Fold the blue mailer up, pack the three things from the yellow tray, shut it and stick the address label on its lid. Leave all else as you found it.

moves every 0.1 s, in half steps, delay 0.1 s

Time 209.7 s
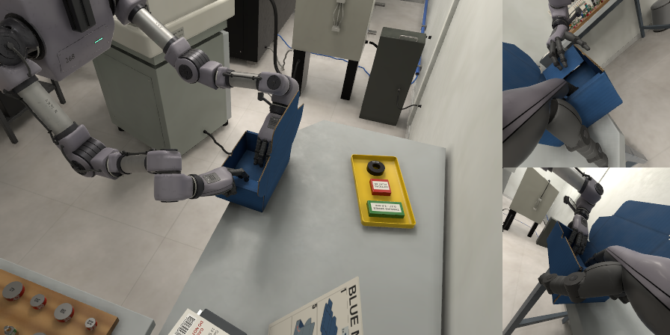C545 R483710437532592523574461554076t581516605i526607624m505608624r489537558l473536554e383690451 L513717486499600496542504591096t515512623i526394624m505393625r484394622l460398603e451666536

R497500494496480507500i500497501m500491502r500501501 Lm500511503
Ri500496502m500493503r500502503
Rm500495503r500501504
Ri500499500m500496502r500501504
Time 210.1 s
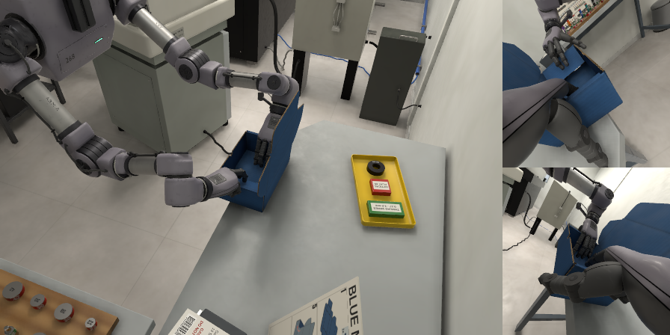C545 R483709435524594525566466567073t581516605i526605624m505605626r489538558l473536554e390685446 L513717486499600496542504591096t515512623i526394624m505393625r484394622l460398603e451666536

Ri500502499m500497501r500500503
R495502504499500502500t492504505m500497499r500499502 Lm500510504
Rt487515508i500500501m500499498r500500499
Rt488514508m500501498r500500496
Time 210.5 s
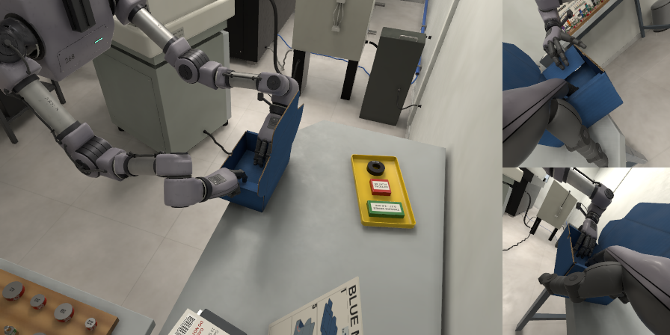C545 R483709435524594524567466566074t579517606i526605624m505607626r489538561l473536554e389685446 L513717486499600496542504591096t515512623i526394624m505394625r484394622l460398603e451666536

Rt488510506i500499500m500499498r500501495
R496504503t489503505i500502500m500497500r500501495
Rt489500504i500505498m500496501r500500499
Rt489502504i501506498m500495503r500499502
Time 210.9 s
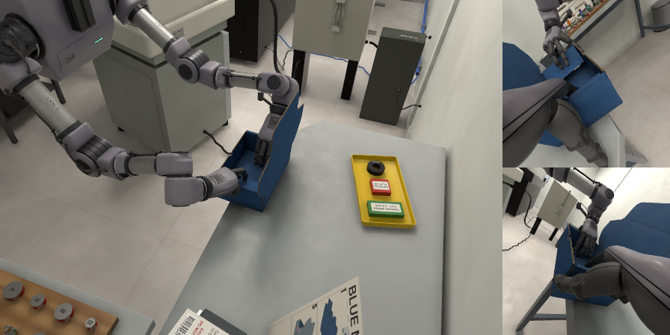C545 R483709435523594525566466567061t564529616i526603625m505607623r489538556l473536554e390685446 L513717486499600496542504591096t515512623i526394624m505393625r484394622l460398603e451666536

Rt489503503i500503499r500499503
Rt489504503i500499501m500495504r500500503
Rt489503503m500494503r500501504
Rt489503502m500493502r500501504
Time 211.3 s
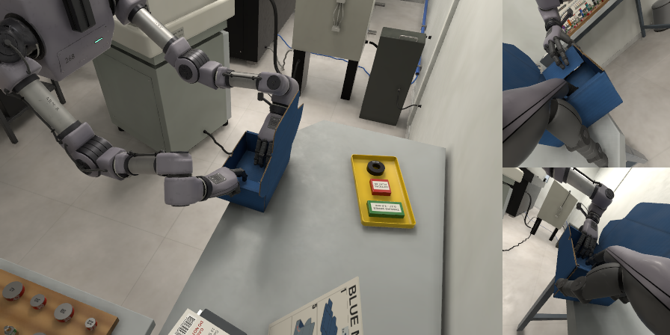C545 R483709435523594525567466567064t558529618i526609623m505607625r489537557l473536554e390685446 L513717486499600496541504591096t515512623i526394624m505393625r484394622l460398603e451666536

Rt489503502m500493500r500501504
hold
hold
R510502510489490508500t476495504i500498501m500500499r500502505l500501505
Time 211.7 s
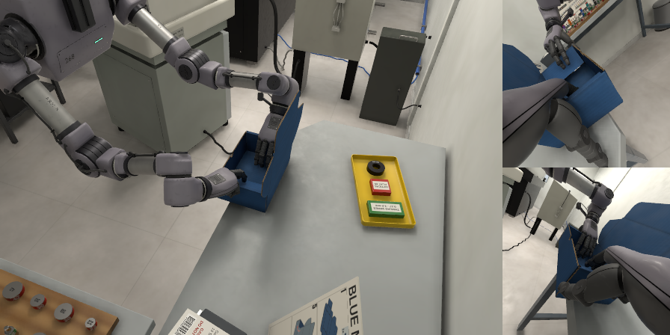C545 R483709435523594525567466566064t549527621i526604625m505607626r489538561l473536554e389685446 L513717486500600496541504591096t515512623i526394624m505394625r484394622l460398603e451666536

R519498515477482517500t469489503i499495501
R526496523475478521500r500503506
R527498531474478522500t486496500i500499500m500498500
R519504524471478523500t496507499i500499501m500495501r500502501l500501499 Lm500505503
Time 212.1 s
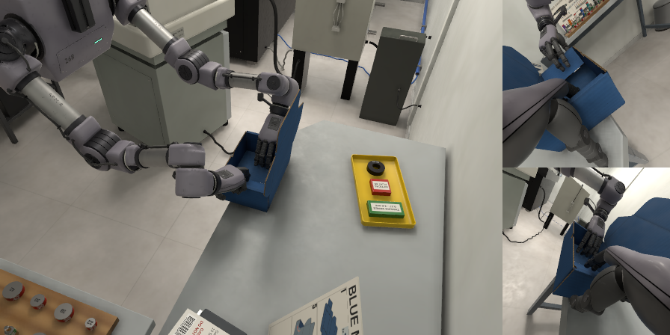C545 R486708435513598515561480576070t519519625i525601626m505607625r489538563l473537559e399678448 L513717485500600496541504591096t515512623i526394624m505398626r484394622l460398603e451666536

R514504517471478523500r500501500 Lm500507503
R507506508471480520500r500501499l500501498
R500510504468482517500
R494514503468484517500t500504499i500499500r500500499 Lm500507503
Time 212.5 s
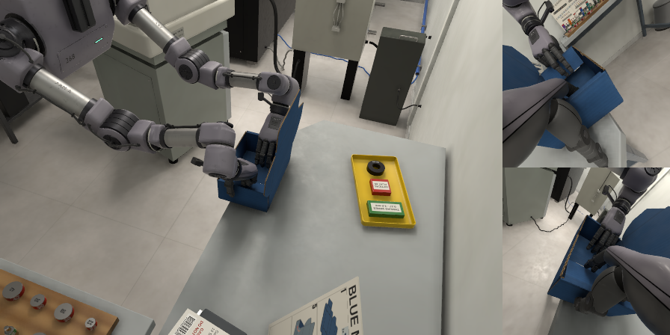C545 R490708438496600495549506587065t515522624i525601626m505603626r489540564l473538558e411665454 L514717486500600496541504591096t515512623i526394624m505394625r484394622l460398603e451666536

R494514503471486516500i500498500r500500499l500500499
R494510499481492510500m500498500
Lm500507503
R494504499497500501500t500502500i500498501
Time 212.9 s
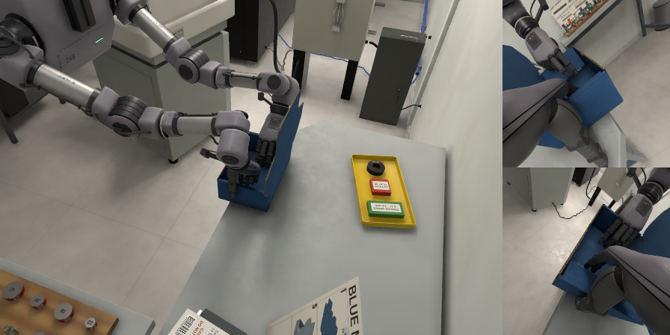C545 R489710437488596476539527588062t515524624i525600626m505602626r489541563l473538557e416659458 L514717486500600496541504591096t515512623i526394624m505394625r484394622l460398603e451666536

R494504499497500501500t500502500m500499500
Rt500502500 Lm500507503
R492504498
hold
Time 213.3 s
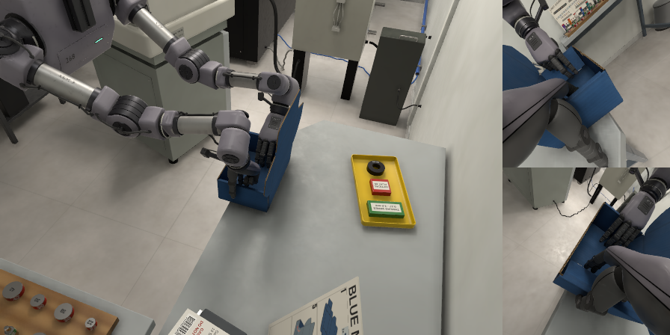C545 R489710437487596474539529587059t515526624i525600626m505601626r489541563l473538557e416659459 L514717486500600496541504591096t515512623i526394624m505394625r484394622l460398603e451666536

hold
R492504498499500502500
Lm500506503
hold
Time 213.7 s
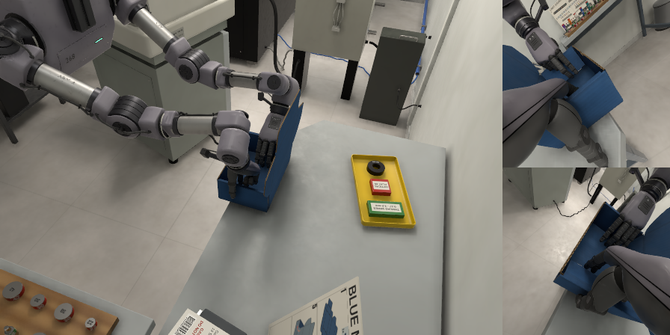C545 R489710436487596474539529587059t515527624i525600626m505601626r489541563l473538557e416659459 L514717486500600496541504591096t515512623i526394624m505394625r484394622l460398603e451666536

R492504498
R492504498497500501500m500499500
hold
R492504498
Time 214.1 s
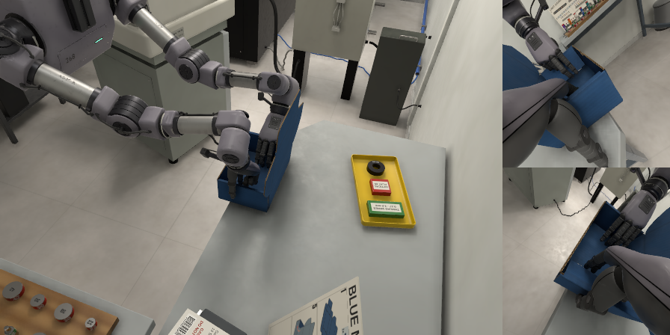C545 R489710436487595473539530587059t515527623i525600626m505601626r489541563l473538557e416659459 L514717486500600496541503591096t515512623i526394624m505393625r484394622l460398603e451666536

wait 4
R492504498
Lm500507503
R493504501
R494506503
R496506507499500502500
R497506510t500501500
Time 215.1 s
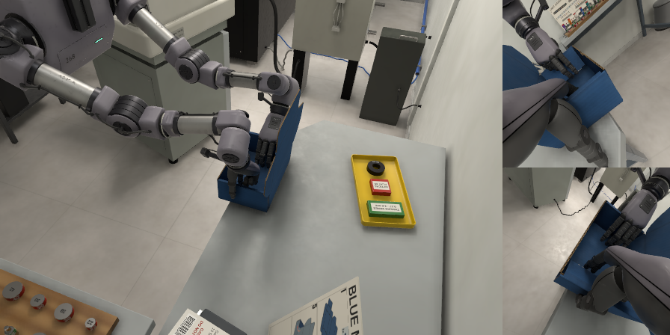C545 R489710436487595472539530587058t515527624i525599626m505601626r489541563l473538557e416659459 L514717486500600496541504591096t515512623i526394624m505394625r484394622l460398603e451666536

R497504510m500499500
R497506510t500504499i500498500r500500499
R499506511499500502500t501507498m500498500l500500499
R500506513t501509498i500498500m500498500
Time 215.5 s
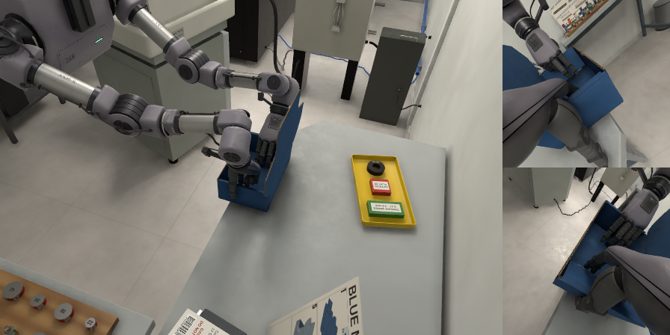C545 R490711437486595472539531587061t515524624i525598626m505600626r489541562l473538557e417659460 L513717486500600496541504591096t515512623i526394624m505395625r484394622l460398603e451666536

Rt501511498i500498500m500498500r500500499 Lm500505503
R498504512t501513498i500497501m500498500l500500499
Rt501514497m500498500r500500499 Lm500504503
Rt501515497i500496501m500497500r500501499 Lm500503503
